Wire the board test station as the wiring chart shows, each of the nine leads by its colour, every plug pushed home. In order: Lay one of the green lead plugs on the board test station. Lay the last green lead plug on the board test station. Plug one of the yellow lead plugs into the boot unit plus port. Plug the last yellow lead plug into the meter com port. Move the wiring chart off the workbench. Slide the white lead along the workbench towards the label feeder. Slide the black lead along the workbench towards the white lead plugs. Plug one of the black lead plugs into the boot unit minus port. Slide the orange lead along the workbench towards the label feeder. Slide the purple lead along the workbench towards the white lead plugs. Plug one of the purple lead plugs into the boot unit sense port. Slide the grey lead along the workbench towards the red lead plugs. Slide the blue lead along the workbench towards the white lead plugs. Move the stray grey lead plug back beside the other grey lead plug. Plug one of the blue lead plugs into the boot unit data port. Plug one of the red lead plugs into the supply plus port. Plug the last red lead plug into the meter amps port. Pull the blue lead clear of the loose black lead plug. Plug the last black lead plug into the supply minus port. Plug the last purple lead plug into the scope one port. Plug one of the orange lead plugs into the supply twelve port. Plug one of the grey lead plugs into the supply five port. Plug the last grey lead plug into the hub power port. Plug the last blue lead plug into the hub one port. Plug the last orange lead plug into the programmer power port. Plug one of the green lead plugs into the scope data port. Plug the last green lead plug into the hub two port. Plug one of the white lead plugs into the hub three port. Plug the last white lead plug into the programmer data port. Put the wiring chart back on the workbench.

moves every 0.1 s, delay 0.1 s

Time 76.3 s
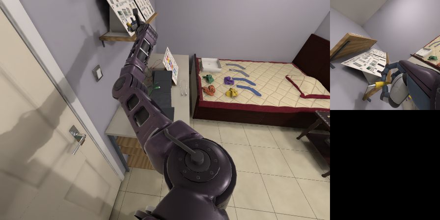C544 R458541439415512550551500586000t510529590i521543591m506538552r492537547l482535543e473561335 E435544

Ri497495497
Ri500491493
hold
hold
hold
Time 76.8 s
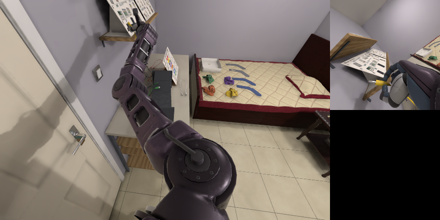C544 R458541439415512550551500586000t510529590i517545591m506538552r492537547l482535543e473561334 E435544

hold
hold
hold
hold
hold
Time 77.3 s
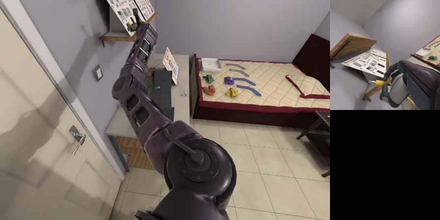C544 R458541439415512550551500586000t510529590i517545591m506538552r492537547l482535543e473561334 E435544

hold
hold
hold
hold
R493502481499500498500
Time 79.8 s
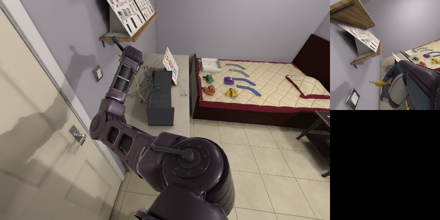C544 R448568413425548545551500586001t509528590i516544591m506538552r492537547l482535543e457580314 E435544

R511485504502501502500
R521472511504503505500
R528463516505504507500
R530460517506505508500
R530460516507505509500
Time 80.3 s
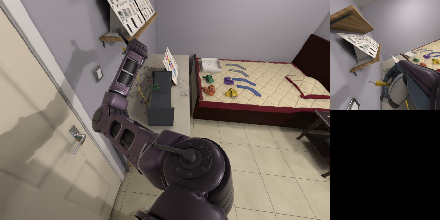C544 R455559417424542549553499585001t509528590i516544591m506538552r492537547l482535543e459575320 E435544

R529460516508505510500
R528459516508505510500
R529459516508506510500
R528458515508506510500
R527457515508506510500
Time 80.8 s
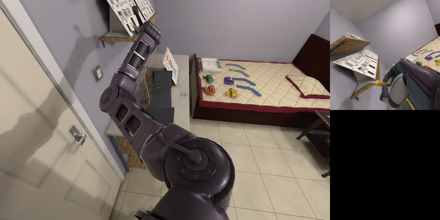C544 R468539427423523559561498579001t510528591i516544591m506538552r492537547l482535543e465565328 E435544

R524455513508506509500
R522453511508506509500t503511496i502489492
R518451509507506509500t503513494i503488490
R514450506506505508500t503515493i503486489
R508448502505504507500t504516492i503485487
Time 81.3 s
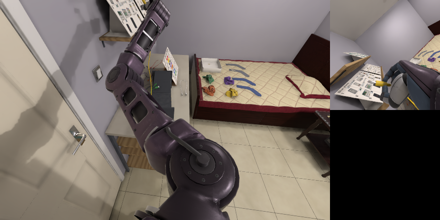C544 R480516434427504568568499573001t509528590i516544591m506538552r492537547l482535543e471551334 E435544

R504448499504503505500t505517492i503484486
R501452498t506515493i503484487
R500459498t505510497i502488491
R500475498t506507498i501491493
hold
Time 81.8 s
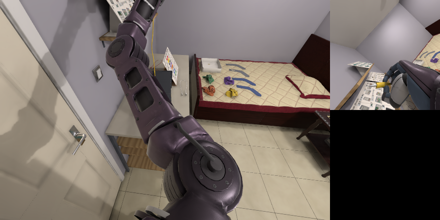C544 R482493436430495571571500570000t507529589i516544591m506538552r492537547l482535543e477534335 E435544

R500498498t506507498i501492494
R500500498501500500500
hold
hold
hold
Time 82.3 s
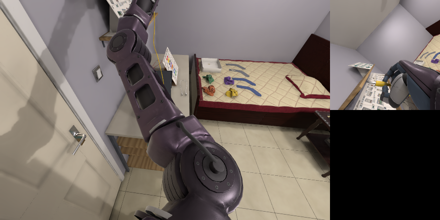C544 R482490436430495571572500570001t509528591i516545591m506538552r492537547l482535543e478532335 E435544

hold
hold
hold
hold
hold
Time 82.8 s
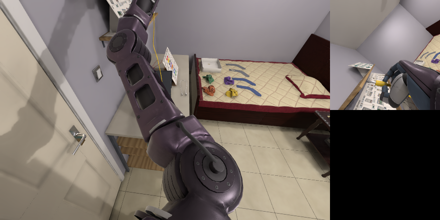C544 R482490436430495571572500570001t510528591i516544591m506538552r492537547l482535543e478532335 E435544

hold
hold
hold
hold
hold
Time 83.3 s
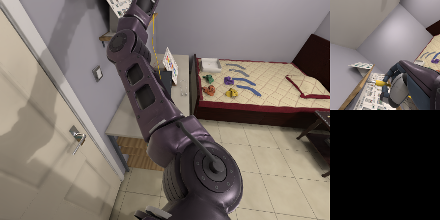C544 R482490436430495571572500570001t510528591i516544591m506538552r492537547l482535543e478532335 E435544

hold
Rt503509496
hold
hold
hold
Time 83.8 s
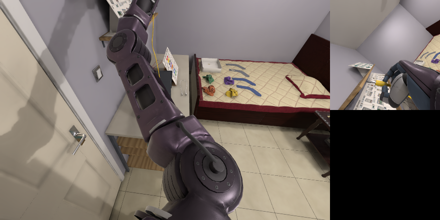C544 R482490436430495571572500570001t510528591i516544591m506538552r492537547l482535543e478532335 E435544

hold
hold
hold
hold
hold
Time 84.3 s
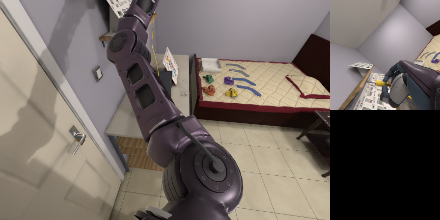C544 R482490436430495571572500570001t510528591i516544591m506538552r492537547l482535543e478532335 E435544

hold
hold
hold
hold
hold
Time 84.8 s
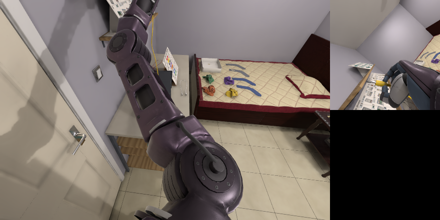C544 R482490436430495571572500570001t510528591i516544591m506538552r492537547l482535543e478532335 E435544

hold
hold
hold
hold
hold
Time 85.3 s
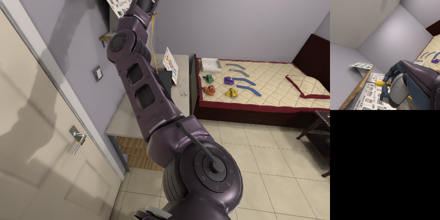C544 R482490436430495571572500570001t510528591i516544591m506538552r492537547l482535543e478532335 E435544

hold
hold
hold
hold
hold
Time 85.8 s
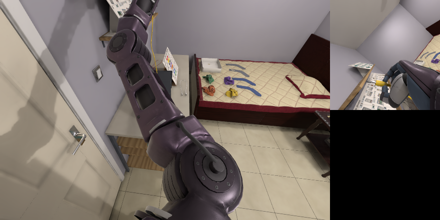C544 R482490436430495571572500570001t510528591i516544591m506538552r492537547l482535543e478532335 E435544

hold
hold
hold
Ri501493496
hold
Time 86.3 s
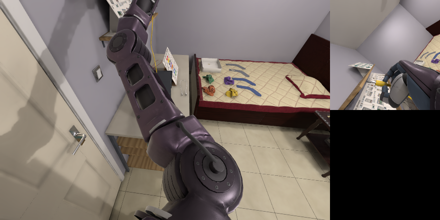C544 R482490436430495571572500570001t510528591i516544591m506538552r492537547l482535543e478532335 E435544

R499499497
R487499490499498500500
R471499480499495499500
R459498473499493498500
R453498470499492497500
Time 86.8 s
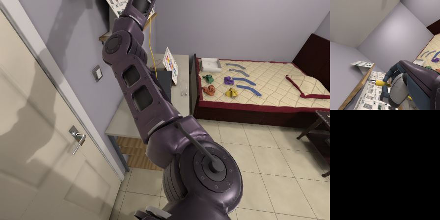C544 R475490431427496569569500573001t510528591i516544591m506538552r492537547l482535543e471534331 E435544

R452499470498491498500t503511494i502491494
R453499470498491498500t502509495i501493495
R454499470498491498500
R455499470498491497500t503509496
R458499472499492498500i499495498
